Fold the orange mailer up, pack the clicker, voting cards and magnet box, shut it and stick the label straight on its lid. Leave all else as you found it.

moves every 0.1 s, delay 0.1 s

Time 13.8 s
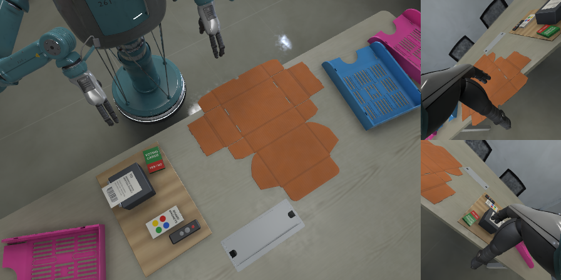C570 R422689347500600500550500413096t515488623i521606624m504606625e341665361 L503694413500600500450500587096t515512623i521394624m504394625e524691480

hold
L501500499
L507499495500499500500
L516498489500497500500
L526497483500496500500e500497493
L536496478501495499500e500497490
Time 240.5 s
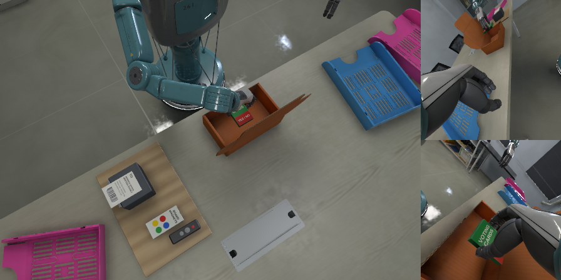C570 R533713360499600500583501556055t515507625i521577625m504577626e456686374 L621707464500600500537500593026t515474624i521433625m504433625e600660547

hold
hold
R501523498
R502546496
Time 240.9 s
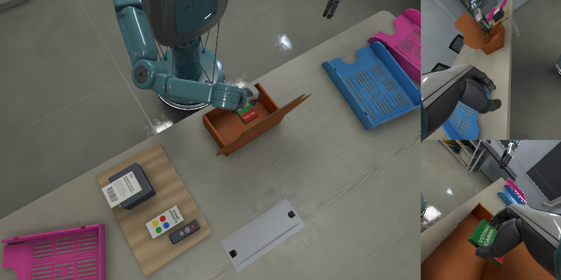C570 R534713360500600500583500555055t515507625i521577625m504577626e456687374 L621707463500600500537500593026t515474624i521433625m504433625e600660547

R502555497
R501550499
R500539501
R500527500
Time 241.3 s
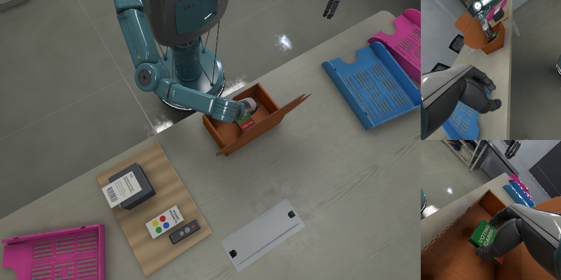C570 R535736360500600501583500555055t515507625i521577625m504577626e456696378 L621707463500600500537500593026t515474624i521433625m504433625e600660547

R500514500
Rt500517499
hold
hold
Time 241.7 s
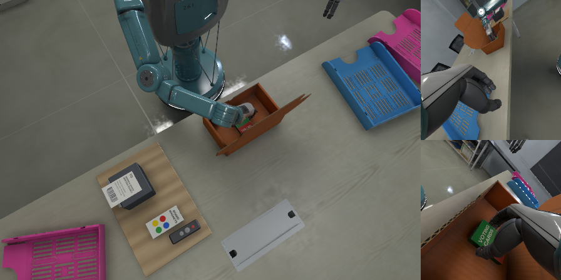C570 R535741360500600500583500555055t515507625i521577625m504577626e456698379 L621707463500600500537500593026t515474624i521433625m504433625e600660547

Rt500513499i500492499m500495499
Rt500504500i500497500m500498500
Rt500499500i500501500m500501500
Rt500499500i500501500
Rt500499500i500502500m500502500
Rt500498500i500502500m500503500
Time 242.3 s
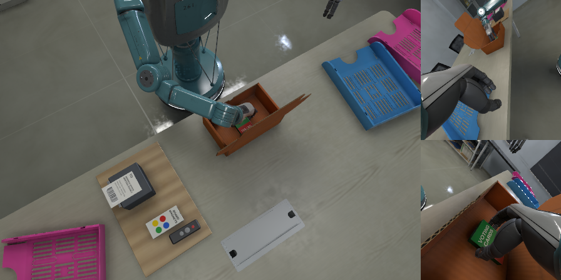C570 R535741360500600500583500555059t515505624i521579625m504579626e456698379 L621707463500600500537500593026t515474624i521433625m504433625e600660547

Rt500495500i500507500m500507500
Rt500490500i500514500m500515500
Rt500487499i500516500m500518499
Rt500488498i500518499m500519499
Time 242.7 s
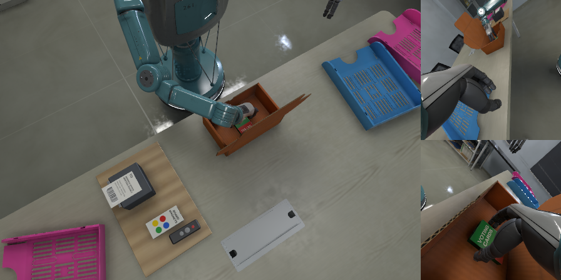C570 R535741360500600500583500555084t515495624i521593626m504594626e456698379 L621707463500600500537500593026t515474624i521433625m504433625e600660547

Ri500513499
hold
Rt500499500m500502500
hold
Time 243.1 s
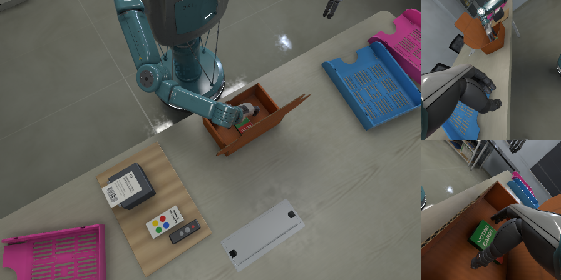C570 R535741360500600500583500555096t515487623i521604625m504606625e456698379 L621707463500600500537500593026t515474624i521433625m504433625e600660547

hold
hold
R500499500
R500494500
R500486500
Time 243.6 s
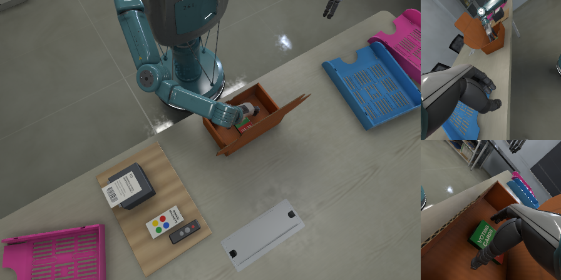C570 R535740360500600500583500555096t515488623i521604625m504606625e456697379 L621707463500600500537500593026t515474624i521433625m504433625e600660547

R500470500
R499455499
R495453495e495478490
R488460491499500499500
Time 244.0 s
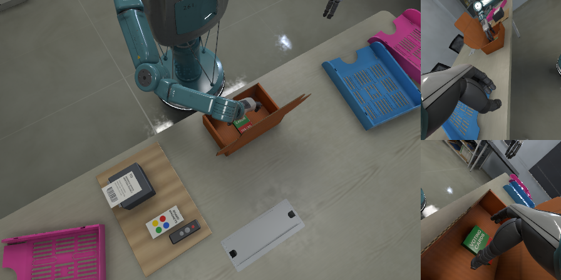C570 R534726359500600500583500555096t515488623i521604625m504606625e455690375 L621707463500600500537500593026t515474624i521433625m504433625e600660547

R475476481497500498500
R463491472496500497500
R457499468496500497500
R456500467495500497500
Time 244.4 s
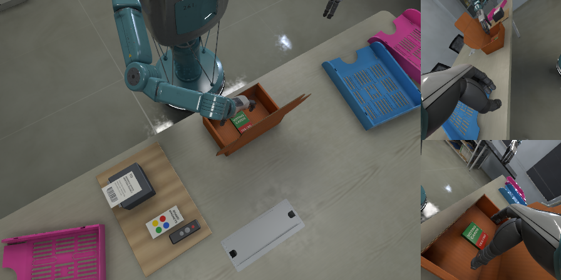C570 R522717350503600495583500555096t515488623i521604625m504606625e444688372 L621707463500600500537500593026t515474624i521433625m504433625e599660547

R457501467495500497500
R456501466495500497500
R456501466496500497500
R456500467495500498500
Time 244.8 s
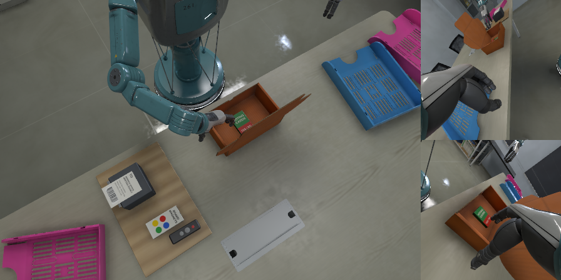C570 R504717335509599488583499555096t515488623i521604625m504606625e431688371 L621707463500600500537500593026t515474624i521433625m504433625e599660547

R457500467495500498500
R460500469495500497500
R475500481
R491500493
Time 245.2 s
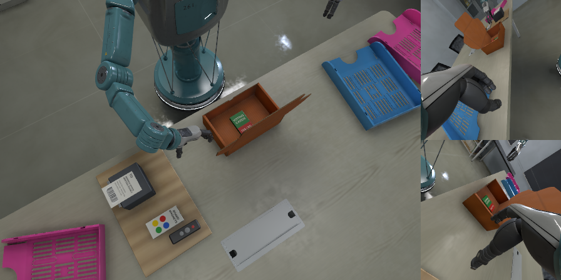C570 R486717321513597482583499555096t515488623i521604625m504606625e425685371 L621707463500600500537500593026t515474624i521433625m504433625e600660547

hold
hold
hold
hold
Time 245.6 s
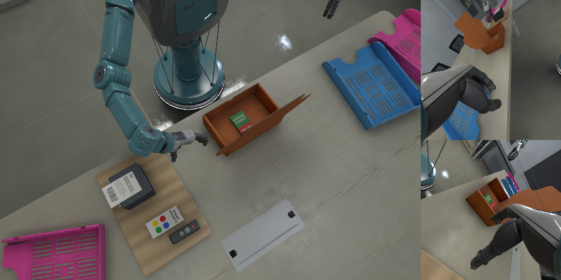C570 R486717320513597481583500555096t515488623i521604625m504606625e425685371 L621707463500600500537500593026t515474624i521433625m504433625e600660547

B502498500
B508491499
B517481498
R499502498 L499500498 B526472498
B532465497
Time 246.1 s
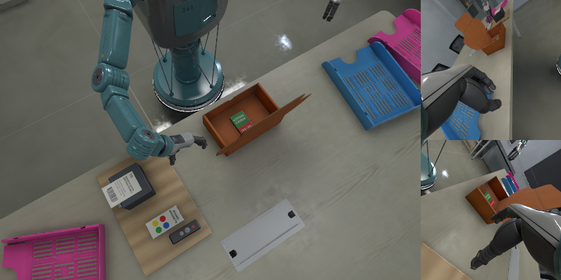C570 R483717313512597481584500555096t515488623i521604625m504606625e422685361 L619707456500600500537500593026t515474624i521433625m504433625e597660537

B537459497
B540456497
B541455496
B540456496
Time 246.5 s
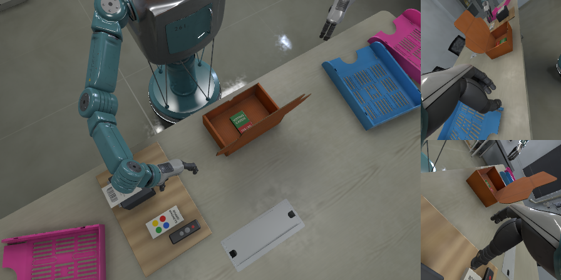C570 R475717288512597481584500554096t515488623i521604625m504606625e414685336 L612707430500600500538500592026t515474624i521433625m504433625e591660510

B537460497
B532465497
B525472498
B517481499
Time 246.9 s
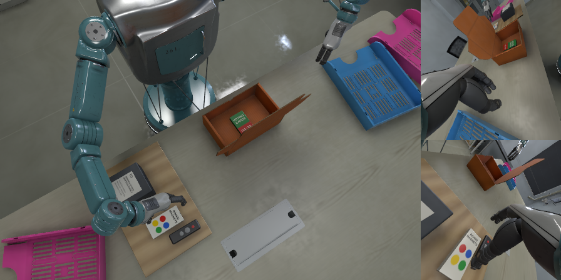C570 R467717265512597481585500553096t515488623i521604625m504606625e407685316 L606707405500600500539500592026t515474624i521433625m504433625e586660488

B509490499
hold
hold
hold
